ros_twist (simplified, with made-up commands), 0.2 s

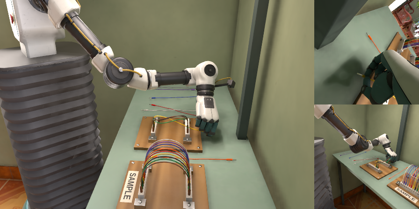R 368 -589 3, -11 12 -99, -44 -90 -6, 0, tips 17 39 105, 19 53 108, 7 44 63, -9 41 57, -21 41 52. Base. Camera -227 -1154 513, 51 74 -44, 82 -57 -1

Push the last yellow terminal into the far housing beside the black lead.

twist: {linear: {x: 0.001, y: -0.001, z: 0.010}, angular: {x: 0.00, y: 0.00, z: 0.00}}
gripper: {position: 0.000}
thumb: {thumb_x: 0.000, thumb_y: 0.000, thumb_z: 0.000}
index: {index_x: -0.001, index_y: -0.006, index_z: -0.002}
middle: {middle_x: 0.000, middle_y: 0.005, middle_z: -0.002}
ring: {ring_x: -0.001, ring_y: 0.013, ring_z: -0.006}
little: {little_x: -0.002, little_y: 0.004, little_z: -0.005}
cmd_vel: {linear: {x: 0.000, y: 0.000}, angular: {z: 0.00}}
